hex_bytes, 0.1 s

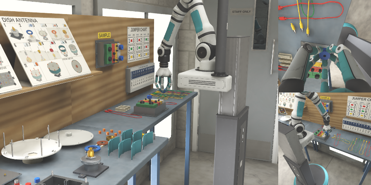R 164 414 2246, 0 100 0, 38 0 -92, 27, tips 0 -21 146, 20 -6 146, 13 17 147, -12 17 146, -20 -6 147. Base. Camera 540, 0 19 98, 100 0 0

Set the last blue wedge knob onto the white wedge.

73F8878097FE7F570DED2800800800800800800800800800800800800800800800800800800
